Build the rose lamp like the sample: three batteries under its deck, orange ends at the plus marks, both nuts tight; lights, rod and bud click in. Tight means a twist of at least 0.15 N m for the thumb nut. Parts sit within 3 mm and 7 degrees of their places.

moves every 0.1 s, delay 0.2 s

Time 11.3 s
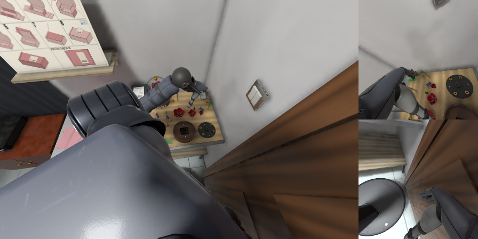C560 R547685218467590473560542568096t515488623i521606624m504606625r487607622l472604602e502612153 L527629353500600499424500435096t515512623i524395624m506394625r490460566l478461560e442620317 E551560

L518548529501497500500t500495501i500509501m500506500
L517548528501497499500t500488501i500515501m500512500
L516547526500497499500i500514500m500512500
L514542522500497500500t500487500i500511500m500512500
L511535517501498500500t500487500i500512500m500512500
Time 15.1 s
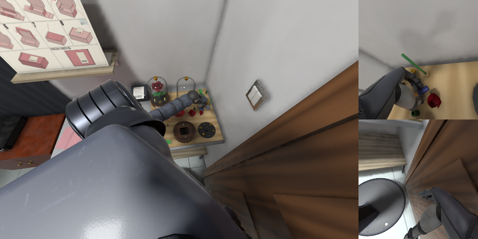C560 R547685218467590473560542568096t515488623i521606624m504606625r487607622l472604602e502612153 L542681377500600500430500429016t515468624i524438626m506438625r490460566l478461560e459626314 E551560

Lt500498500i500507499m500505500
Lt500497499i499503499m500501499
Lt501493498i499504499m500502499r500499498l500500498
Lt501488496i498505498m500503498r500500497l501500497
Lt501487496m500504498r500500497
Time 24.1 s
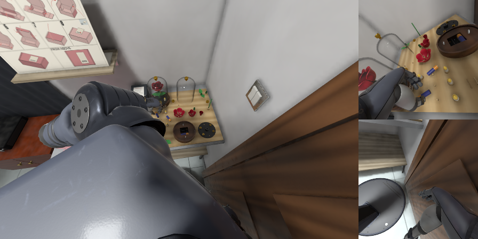C560 R547685218467590473560542568096t515488623i521606624m504606625r487607622l472604602e502612153 L463672361500600499413499451023t515472625i524435625m506435625r490460566l479461560e401596290 E551560

L500511500501501499500
L501514501
L501514501
L501512500
L500510500
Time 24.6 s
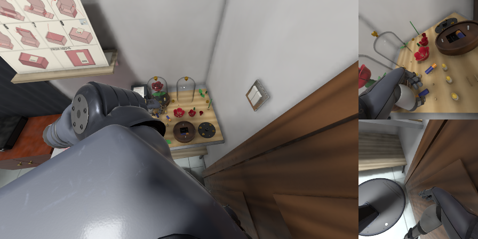C560 R547685218467590473560542568096t515488623i521606624m504606625r487607622l472604602e502612153 L464677362500600500412500452023t515472625i524435625m506435625r490460566l479461560e402598290 E551560

L500507500
L500504500
hold
hold
hold
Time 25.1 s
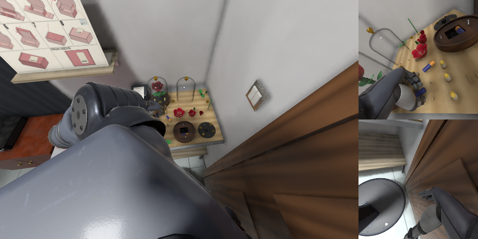C560 R547685218467590473560542568096t515488623i521606624m504606625r487607622l472604602e502612153 L464681362500600500412500452023t515472625i524435625m506435625r490460566l479461560e404600291 E551560

Lt500493500i500504500m500505500
hold
Li500504500m500505500
L500501500t500493499i500505500m500505500
Lt500493499m500505500
Lt500497499i500505500m500501500
Lt501495498i500501499m500502499
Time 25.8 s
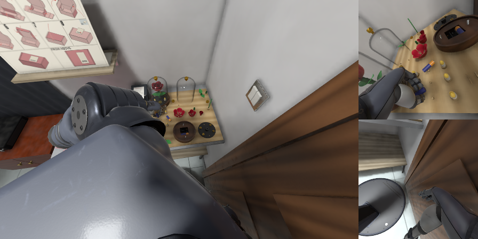C560 R547685218467590473560542568096t515488623i521606624m504606625r487607622l472604602e502612153 L463681362500600500412500452013t515468625i524439625m506440625r490460566l479461560e404600291 E551560

Lt501490497i499503499m499504498r500500498l500500498
Lt501486496i499504498m499506497r500500497
Lt501486496i499505498l501500497
Lr500500497
Lr500500497l501499497
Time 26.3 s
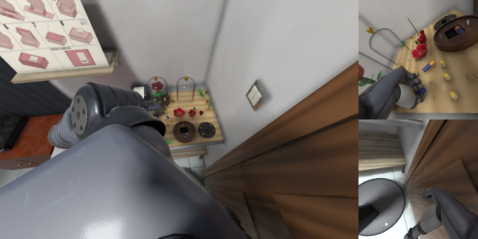C560 R547685218467590473560542568096t515488623i521606624m504606625r487607622l472604602e502612153 L463681362500600500412500452010t515466625i524441625m506441625r490460565l479461558e404600291 E551560

Lr500500497
Lr500500497l500500498
Lr500500497l500500498
L501497500500502500500
L501491500500504500500r500499497l500499498
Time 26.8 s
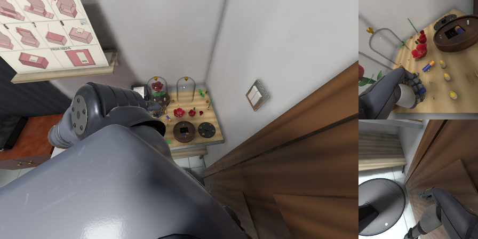C560 R547685218467590473560542568096t515488623i521606624m504606625r487607622l472604602e502612153 L463681362500600500412500452010t515466625i524441625m506442625r490460560l479460554e404600291 E551560

L505486497500510500500
L512484492500519500500
L521482487500528500500
L527482483500534500500r499499499l500499499
L530483481500536500500
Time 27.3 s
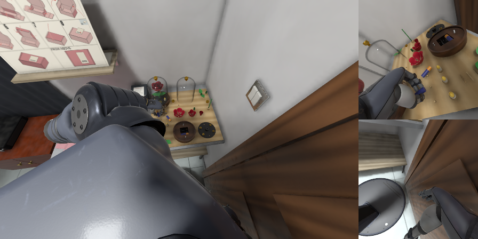C560 R547685218467590473560542568096t515488623i521606624m504606625r487607622l472604602e502612153 L467675359500600500404500472010t515466625i524441625m506441625r491459557l479460552e402596294 E551560

L532484479500537500500
L533486479500537500500
L533488479499537500500
L534489478499537500500
L534491478500537500500
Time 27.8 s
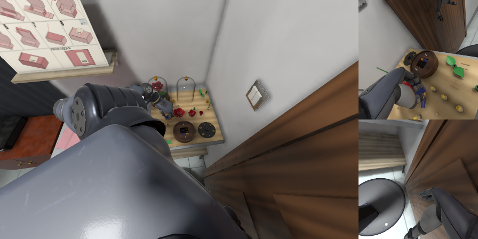C560 R547685218467590473560542568096t515488623i521606624m504606625r487607622l472604602e502612153 L484666348500600501408500539010t515466625i524441625m506441625r490458556l478459551e405592311 E551560

L533495479500537500500
L533500479499537500500
L530507481499535500500
L523514486500531500500
L514517491500523500500
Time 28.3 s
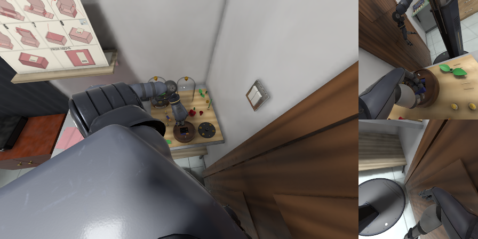C560 R547685218467590473560542568096t515488623i521606624m504606625r487607622l472604602e502612153 L502664336500600500456500590010t515466625i524441625m506441625r490458556l478459551e422596330 E551560

L507516496500514500500
L502511499500507500500
L500505500
hold
hold
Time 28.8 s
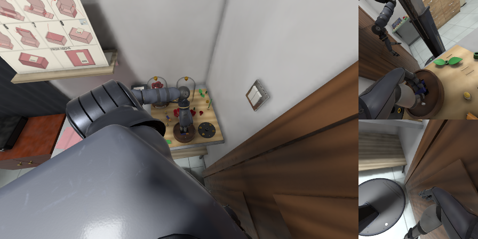C560 R547685218467590473560542568096t515488623i521606624m504606625r487607622l472604602e502612153 L507671333500600501486499599010t515466625i524441625m506441625r490458556l478459551e436605333 E551560

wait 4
L500500500500502500500
L501500500499503500500
L501502500
L500505500
L499506500
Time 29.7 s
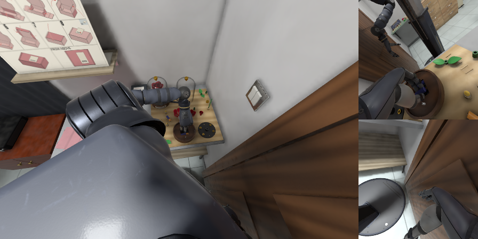C560 R547685218467590473560542568096t515488623i521606624m504606625r487607622l472604602e502612153 L507672333500600500488500599010t515466625i524441625m506441625r490458556l478459551e437605333 E551560

L500505500
L500504500
L500503500t500488496i499506498r500499499
hold
hold
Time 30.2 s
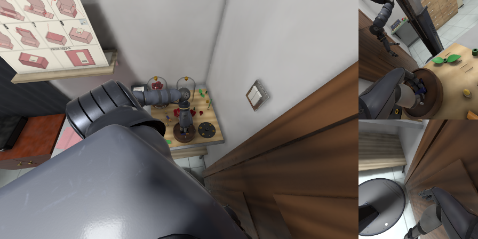C560 R547685218467590473560542568096t515488623i521606624m504606625r487607622l472604602e502612153 L507674333500600500488500599010t515466625i524441625m506441625r490458556l478459551e438606333 E551560

Lt500491497i499504499m500504498
Lt500497499i500501499m500502499
Lt500501500i500499500m500499500
Lt500502500i500498500m500498500
Lt500503500i500497500m500497500
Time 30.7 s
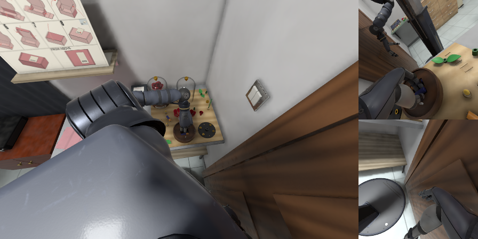C560 R547685218467590473560542568096t515488623i521606624m504606625r487607622l472604602e502612153 L507674333500600500488500599011t514466624i524440625m506441625r490457556l478459551e438606333 E551560

Li500497500
Lt501503500i500499500
hold
Lt501503501
hold
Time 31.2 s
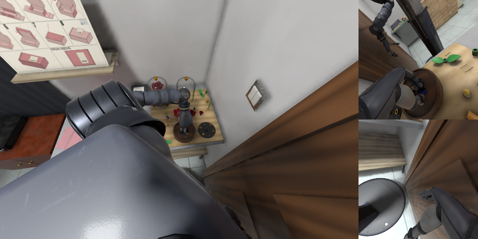C560 R547685218467590473560542568096t515488623i521606624m504606625r487607622l472604602e502612153 L507674333500600500488500599017t515469624i524437625m506437625r490457556l478459551e438606333 E551560

hold
L500494500t500502500
L500488500
L500485500t500500499r500502503l500500502
L500486500t500499500m500499500r500502506l500501503
L500491500i500499500r500501505l501502506
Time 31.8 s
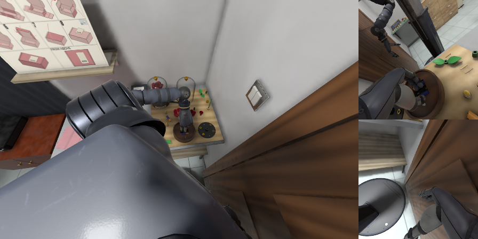C560 R547685218467590473560542568096t515488623i521606624m504606625r487607622l472604602e502612153 L507671333500600500488500599019t515471625i524438625m506437625r490457556l478459551e437605333 E551560

Lt500499500r500500503l500501503
Lr500500502
Lr500500502l500500502
Lr500500502
Lt500504501i500494502m500503498r500500502
Lt500517502i498480503m499515485r500500502
Lt500532501i495467501m499518468r500500502l501500501
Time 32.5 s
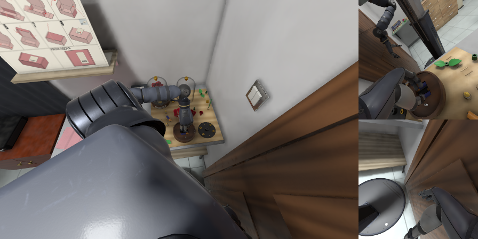C560 R547685218467590473560542568096t515488623i521606624m504606625r487607622l472604602e502612153 L507668333500600500488500599018t515470624i524437625m506437625r490459563l478460557e436604334 E551560

Lt500536498i495466497m500515458
Lt500527497i494477496m501505466r500500501l500500501
Li495489497m501500483l500501501
Lm501500493
hold
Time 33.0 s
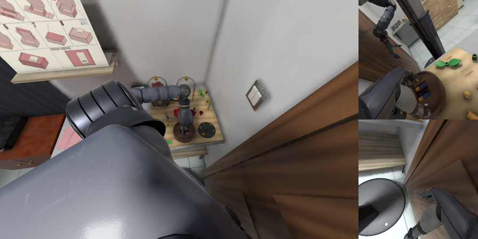C560 R547685218467590473560542568096t515488623i521606624m504606625r487607622l472604602e502612153 L507668333500600500488500599066t515507624i519397625m506457581r490459565l479460559e436604334 E551560

Lt500493501i500504501
L496497503501497497500t500484502i500512502
L490495508501494494500t500484501i500517501
L481496514501490491500t500488500i500514500
L472499520502486488500t500490500i500512500
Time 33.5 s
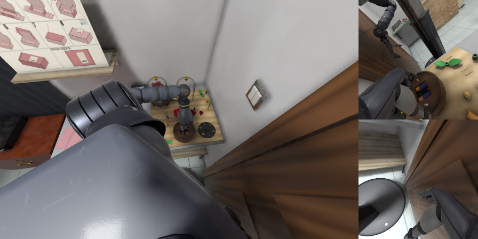C560 R547685218467590473560542568096t515488623i521606624m504606625r487607622l472604602e502612153 L507668334502600500486500599062t515505624i515399625m506457575r490459566l479461559e434603334 E551560

L466502526505482486500t500491500i500508501m500500499
L464504529506481485500t500496500i500504500
L467506527507482486500t500491499i500508499
L470509524507483488500t500501500i500499500
L478511516505487492500i500498500m500500501
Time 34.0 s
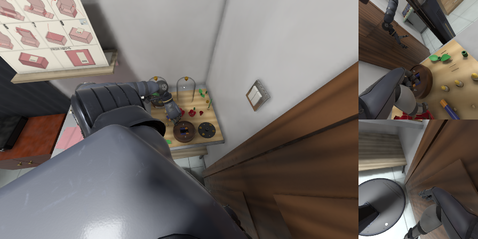C560 R547685218467590473560542568096t515488623i521606624m504606625r487607622l472604602e502612153 L493667346523597510460501592036t515488625i515418626m507457574r490459566l479461559e414590327 E551560

L488512508504492495500
L496508503
hold
L500501500500500500500
hold
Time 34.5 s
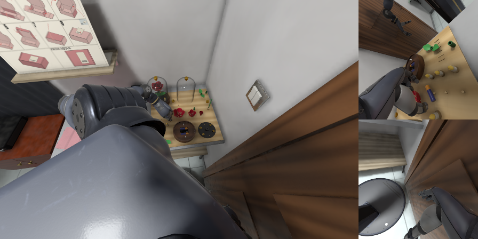C560 R547685218467590473560542568096t515488623i521606624m504606625r487607622l472604602e502612153 L483672354533591524442500582036t515488625i515418625m507457575r490459566l479461559e407592315 E551560

hold
hold
hold
L501505499500499500500
L500510499500498501500
L500513499
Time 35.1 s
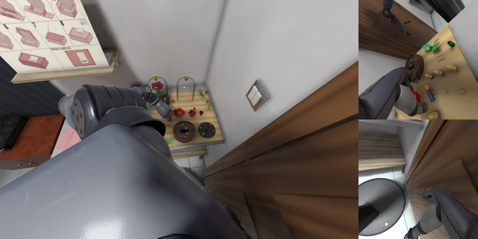C560 R547685218467590473560542568096t515488623i521606624m504606625r487607622l472604602e502612153 L483672354533591524442500581037t515488625i515418625m507457575r490459566l479461559e407592315 E551560

L500513500
L500512500
L500509500
L500507499
L500504500
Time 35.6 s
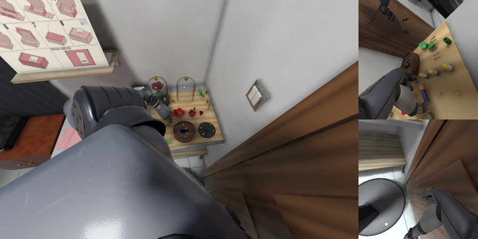C560 R547685218467590473560542568096t515488623i521606624m504606625r487607622l472604602e502612153 L483678354532591524441500580037t515488625i515418625m507457575r490459566l479461559e409596314 E551560

hold
hold
Lt500496500i500504500
Lt500495500i500505500
Lt500495500i500505500
Lt500496500i500505500
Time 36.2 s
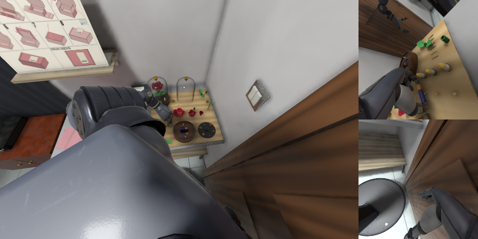C560 R547685218467590473560542568096t515488623i521606624m504606625r487607622l472604602e502612153 L483681354532591524441500580034t515487625i515420625m507457575r490459566l479461559e410597314 E551560

Lt500500499i500501500
Lt500495499i500505499m500500499
Lt501491499i501509499m500500497r500500497l501499498
Lt501488499i501511499
Lm500500497r500500497l501499497
Lt500488498i501512498m500500497r500500497
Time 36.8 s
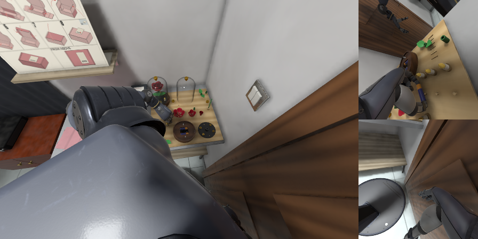C560 R547685218467590473560542568096t515488623i521606624m504606625r487607622l472604602e502612153 L483680354532591524441500580030t515484624i515423625m507457573r490459565l479461559e410597314 E551560

Lm500500497l500500498
Lm500500497r500500497l500500498
hold
L500499500m500500497r500499497l500499498
L500494500500502500500e498494505
L500488500499505501500m500500497r500499497l500499498
L499481498498513502500
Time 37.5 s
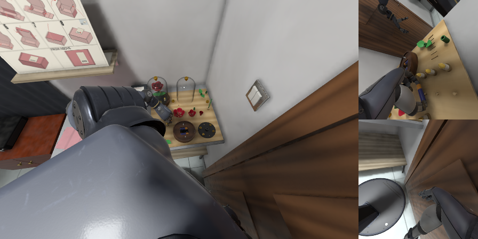C560 R547685218467590473560542568096t515488623i521606624m504606625r487607622l472604602e502612153 L483680354532591524441500580029t515484624i515424625m507456567r490459559l479460554e410597314 E551560

L498476495498522504500m500499498r500499498l500499498
L498473490498529506500
L498472483498533507500
L499475476498535507500
L500480471499535507500
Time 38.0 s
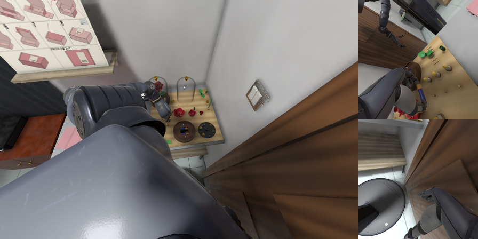C560 R547685218467590473560542568096t515488623i521606624m504606625r487607622l472604602e502612153 L483670351533594512468499595029t515484624i515424625m507456564r490458556l478458551e411588324 E551560

L504486469500535507500
L510492469501535507500
L518498472502535507500
L525502476503535507500
L531506483504535506500e550537510
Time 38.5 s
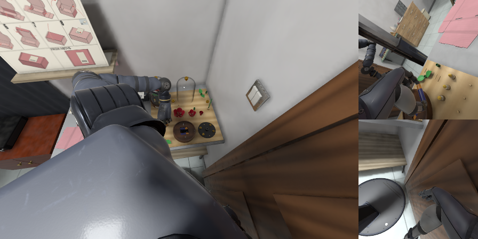C560 R547685218467590473560542568096t515488623i521606624m504606625r487607622l472604602e502612153 L484660335521598493534499594029t515484624i515424625m507455564r490458556l478458551e418584336 E551560

L535509490504535505500e556526515
L536511496505535505500e559516517
L535511500506534504500e558508516
L530510503506531503500e550502514
L523510505505526502500e540498511
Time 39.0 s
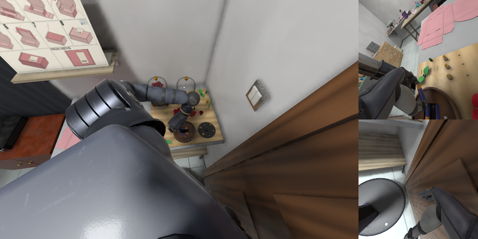C560 R547685218467590473560542568096t515488623i521606624m504606625r487607622l472604602e502612153 L499664327504600493585500553029t515484624i515424625m507455564r490458556l478458551e445600342 E551560

L514511503503517501500e525497506
L506510501502509500500e513498503
L501506501501504500500
hold
hold
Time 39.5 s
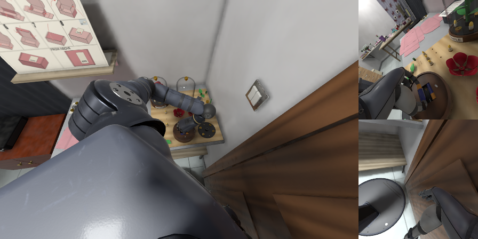C560 R547685218467590473560542568096t515488623i521606624m504606625r487607622l472604602e502612153 L510670329499600500599501514029t515484624i515424625m507455564r490458556l478458551e464600347 E551560

L500500499
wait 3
L500501501500499499500
L501502502e501495503
L500504502e503494504
L500506501e503496503
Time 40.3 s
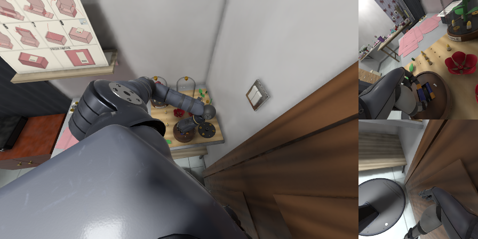C560 R547685218467590473560542568096t515488623i521606624m504606625r487607622l472604602e502612153 L510671329500600500599500514029t515484624i515424625m507455564r490458556l478458551e464600347 E551560

L500507500e503498502
L500506499e503497502
L500504499e503496503
L500502500e503496503
hold
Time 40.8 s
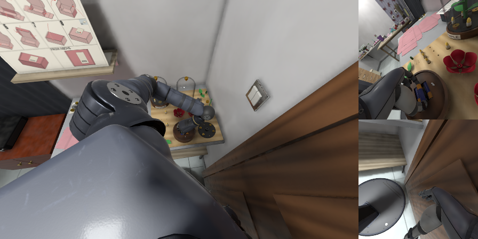C560 R547685218467590473560542568096t515488623i521606624m504606625r487607622l472604602e502612153 L510674330500600500599500514029t515484624i515424625m507455564r490458556l478458551e466598348 E551560

hold
L500501500t501491499i501509499m500500499
Lt500497500i500503500
Lt500501500i500499500m500500501
Lt500502500i500498500m500500501
Lt500503500i500496500
Lt500503500i500496500
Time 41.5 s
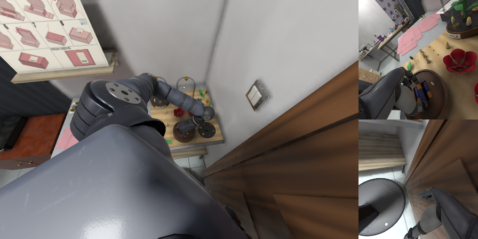C560 R547685218467590473560542568096t515488623i521606624m504606625r487607622l472604602e502612153 L510674330500600500599500514031t515485624i515423625m507455564r490458556l478458551e467597349 E551560

hold
Li500496500
hold
hold
hold
hold
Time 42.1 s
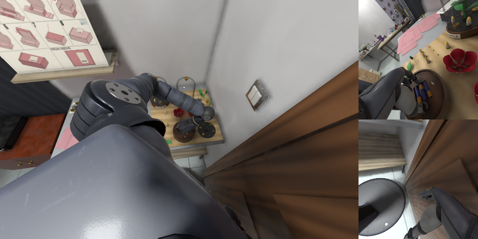C560 R547685218467590473560542568096t515488623i521606624m504606625r487607622l472604602e502612153 L510675330500600500599500514036t515488624i515419625m507455564r490458556l478458551e467597349 E551560

L500494500t500501500e501493505
L500488500e502487509
L500485501m500501504r500500503l500501503e502484510
L500486500t500499500m500500506r500501504e502485509
L500491499i500501500m500500506r500502508l501502506e502491505
Lm500500506l500501503
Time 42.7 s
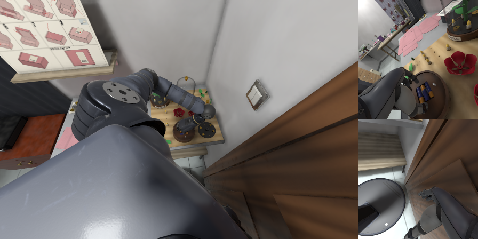C560 R547685218467590473560542568096t515488623i521606624m504606625r487607622l472604602e502612153 L510670330500600500599500514037t515489624i515418625m507456565r490458556l478458551e468592352 E551560

Ll500500503
Lm500500503r500500502l500500502
Lr500500502
Lt500503501i501496501m499500505l501501502
Lt500510501i503488501m499496522
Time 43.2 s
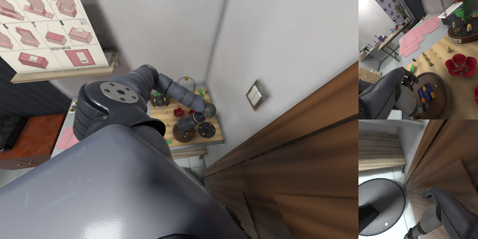C560 R547685218467590473560542568096t515488623i521606624m504606625r487607622l472604602e502612153 L510668329500600500599500514036t515488624i515419625m507456573r490460565l478460558e468590353 E551560

Lt500518500i505481500m498474543
Lt500520498i506481498m500448545
Lt500515498i506488498m499444528
Lm502464508
Lm501483500
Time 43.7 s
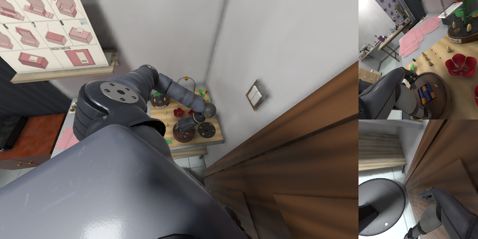C560 R547685218467590473560542568096t515488623i521606624m504606625r487607622l472604602e502612153 L510668329500600500599500514084t515508624i521398625m504421623r490460566l479461559e468590353 E551560

hold
L501499500500499500500t500496501i500507501m501504500
L502497501500495500500t500488501i500516501m501511499
L505496501500490500500t500484502m500511500
L511495501500483500500t500486500i500512500m500512500
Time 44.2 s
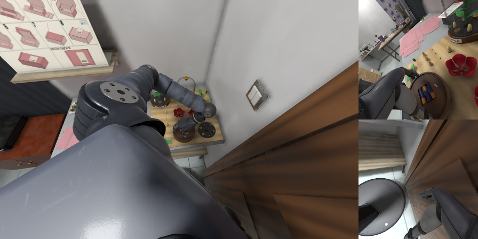C560 R547685218467590473560542568096t515488623i521606624m504606625r487607622l472604602e502612153 L510668329500600500599500516096t515510623i524399625m506398626r490460566l479461559e468590353 E551560

L518495502500477500500t500488500i500512500m500512500
L525496503500471500500t500489500i500512500m500512500
L530498504500466500500t500488500i500512500m500512500
L531499504500464499500t500489500i500507500m500512500
L531500503500464499500t500491500i500505500m500510500
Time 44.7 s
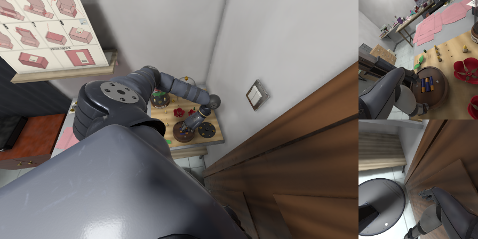C560 R547685218467590473560542568096t515488623i521606624m504606625r487607622l472604602e502612153 L519665331500600500584500555055t515489625i524421625m506417625r490460566l479461559e470591353 E551560

L531501504500464500500t500498500i500504500m500505500
L531502504500464500500t500497500m500503500e505503498
L531503503500465499500t500497499
L530504504500466499500t501487497i499506498m500507498r500500498l500500499
L525506503500469499500t500497500i500502500m500502500r499500500l500500501
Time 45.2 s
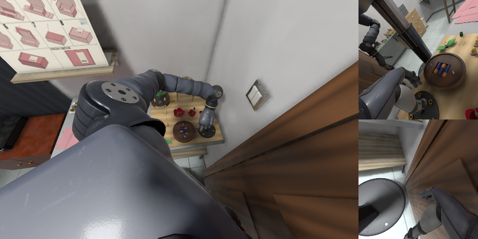C560 R547685218467590473560542568096t515488623i521606624m504606625r487607622l472604602e502612153 L537666333499600500530500595036t515479625i524429625m506429625r490460566l479461559e474594351 E551560

L520507502500473499500t500502500i500499500m500499500
L512508501500482499500t499505501r500500501l500500501
L505508500500490499500
L501505500501495500500
hold
